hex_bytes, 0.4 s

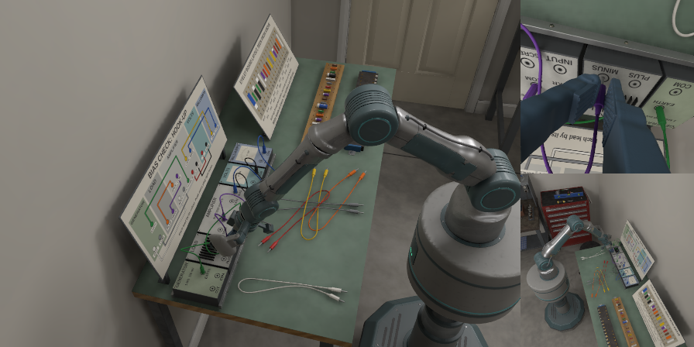R -153 1244 877, -42 90 10, -33 -5 -94, 10. Base. Camera 1328, -4 73 68, 100 5 0

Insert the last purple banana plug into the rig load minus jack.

8597F88D1800800800FFF800800800
